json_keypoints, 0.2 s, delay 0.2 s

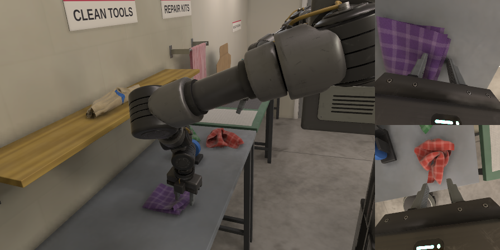R 411 -475 181, 34 1 -94, 1 -100 -1, 42. L 492 34 20, 15 -19 -97, -99 5 -16, 46. Base. Camera 128 759 637, 38 -84 -38, -92 -38 -8
{"right": {"points": [370.5, -476.4, 294.3, 411.0, -444.4, 181.6, 411.6, -506.6, 181.3]}, "left": {"points": [474.4, 57.0, 136.9, 459.6, 36.2, 15.0, 524.7, 32.7, 25.6]}, "base": [0.0, 0.0, 0.000]}

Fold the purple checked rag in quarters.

{"right": {"points": [370.5, -476.5, 294.3, 410.9, -444.4, 181.6, 411.5, -506.6, 181.3]}, "left": {"points": [474.7, 56.7, 132.4, 462.3, 35.9, 10.9, 522.5, 32.6, 20.7]}}
